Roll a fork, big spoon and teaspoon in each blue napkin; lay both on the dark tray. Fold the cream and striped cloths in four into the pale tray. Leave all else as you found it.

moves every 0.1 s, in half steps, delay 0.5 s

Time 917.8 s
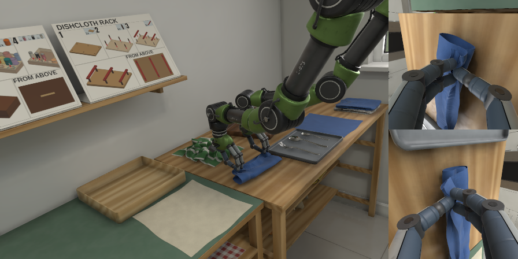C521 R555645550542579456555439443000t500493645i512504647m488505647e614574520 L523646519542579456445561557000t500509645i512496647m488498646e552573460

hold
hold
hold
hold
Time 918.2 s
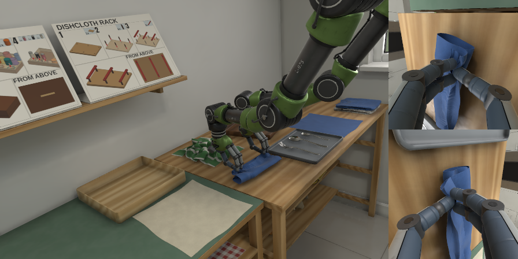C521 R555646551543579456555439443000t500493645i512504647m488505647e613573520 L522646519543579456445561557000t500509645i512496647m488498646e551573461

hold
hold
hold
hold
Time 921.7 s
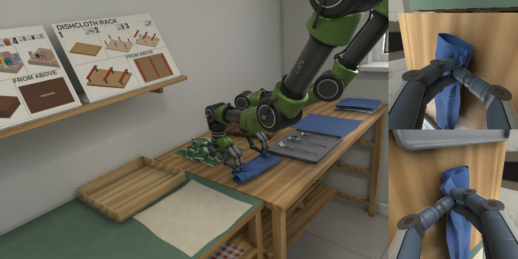C521 R555646551543579456555439443000t500493645i512504647m488505647e613573520 L522646519543579456445561557000t500509645i512496647m488498646e551573461

R500504500 L500502500
R497506502495500496500 L497506504496500497500
R497510504495500496500 L497508504495500496500
R496510505494500494500 L496510505494500494500
R497512506494500494500 L496512505494500494500
R496508505 L496508505495500496500
R499506503496500497500 L498506501496500497500
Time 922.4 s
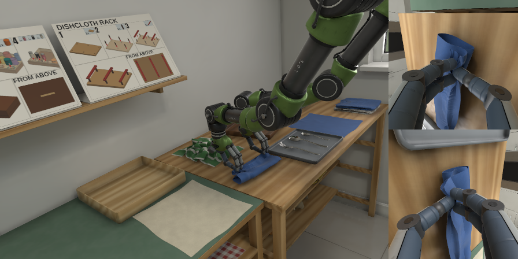C521 R554646551543578455555438444000t500493645i512504647m488505647e612573521 L522646520543578455446562556000t500509645i512496647m488498646e550572461

L500502500
hold
R502498499
hold
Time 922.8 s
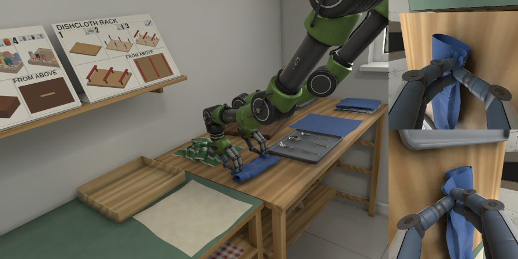C521 R554648552546575453552434446000t500493645i512504647m488505647e608569524 L521648521546575453448566554000t500509645i512496647m488498646e548569465

hold
hold
hold
hold
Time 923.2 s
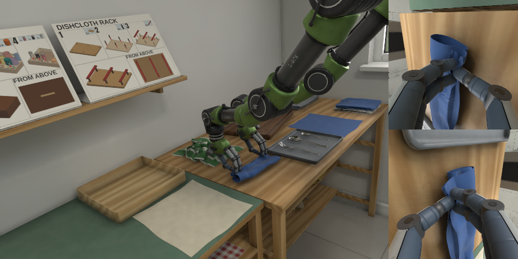C521 R553649552546574452552433447000t500493645i512504647m488505647e606567525 L521649521546574452448567553000t500509645i512496647m488498646e546566468

hold
R500498500499500498500t500521489i500483491m500484492 L499498498t500481490i500516492m500513493
R498496501t500509494i500495495m500495496 L498498501t500492495i500504496m500502497
R496496505502500499500t500491499i500512499m500511499 L497496502t500509499i500488499m500486500
R496494505504500503500t500480501i500521500m500520500 L496496505503500501500t500518501i500479500m500477501
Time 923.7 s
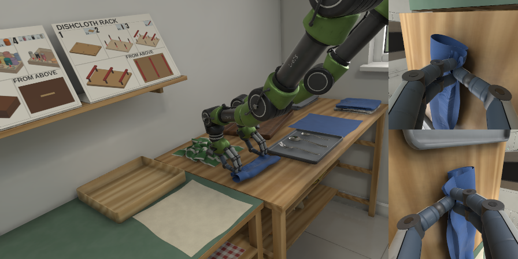C521 R553649552546574452552433447000t500493645i512504647m488505647e606567525 L521649521546574452448567553000t500509645i512496647m488498646e546566468

R497496504505500504500t500478502i500522501m500522501 L496494505504500503500t500521502i500477501m500476502
R497494504505500504500t500486501i500514501m500513501 L496494505505500504500t500513502i500486501m500485502
R496494505505500504500t500495500 L496494505505500504500t500504500m500494500
R494494506505500504500i500501500 L496494505505500504500m500499500
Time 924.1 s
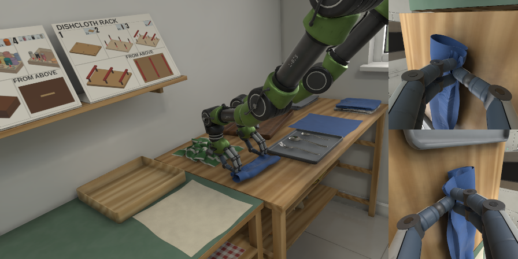C521 R553649552547574452552433447000t500493645i512505646m488506646e605566526 L521649521546574452448567553000t500508644i512495646m488497645e546566468

R492494507505500504500 L494494506505500504500
R493494508505500504500 L492494507506500506500
R493494508505500504500 L492494507
R495494507505500504500 L492494507505500504500
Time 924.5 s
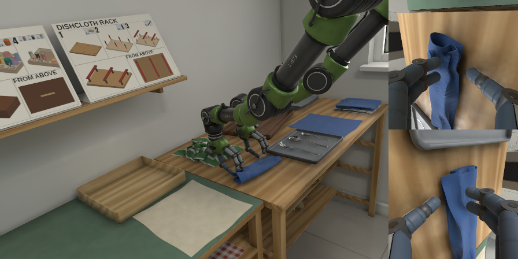C521 R552649554546576453553435445036t500473646i512526647m488526647e605567526 L520649522545576453447565554036t500527645i512474647m488474647e546566468

R496496505505500504500 L494494506505500504500
R496496505505500504500 L494494506505500504500
hold
hold
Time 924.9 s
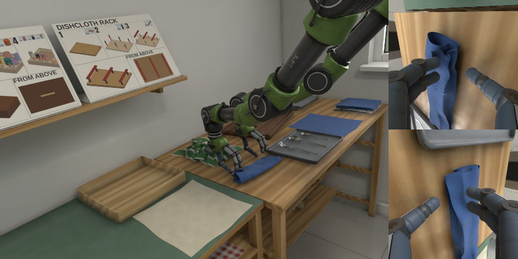C521 R551648555544578455554437444036t500472646i512526647m488526647e606567525 L518648524543578455446562556036t500527645i512474647m488474647e546567468

R502498499501500502500
hold
hold
hold
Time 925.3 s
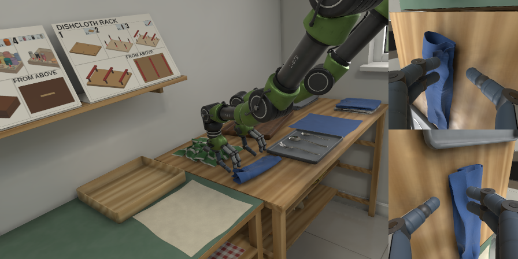C521 R549648556542580457556440442036t500472646i512526647m488526647e606567525 L517647525542580457444560558036t500527645i512474647m488474647e546567467

hold
hold
hold
hold
